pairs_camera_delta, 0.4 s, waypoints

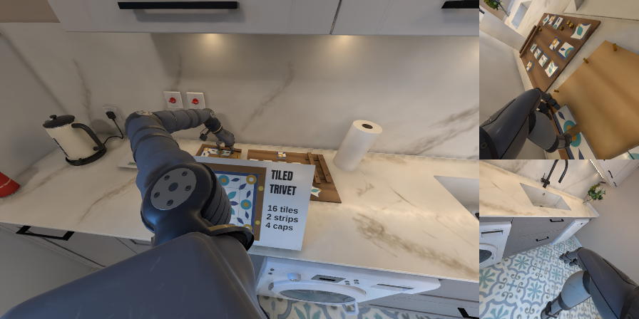R 521 461 -21, 0 73 68, 91 -28 30, 96, tips 15 -12 123, 21 106 124, 4 106 125, -13 107 122, -28 104 102. L -78 -48 872, -14 54 83, -96 -28 1, 35, tips 15 -13 124, 15 -81 125, 7 -43 68, -10 -42 59, -22 -41 52. Base. Head 66 43. Camera 600, 0 -73 -68

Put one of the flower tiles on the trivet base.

R: position x=-1 y=-1 z=+0 | L: position x=-14 y=-2 z=+2 rotation rx=+0.0 ry=+0.1 rz=-0.1 grip=+1 thumb thumb_x=+0 thumb_y=+0 thumb_z=+0 index index_x=+0 index_y=+0 index_z=+0 middle middle_x=+0 middle_y=+0 middle_z=+5 ring ring_x=+0 ring_y=+1 ring_z=+4 little little_x=+0 little_y=+1 little_z=+4
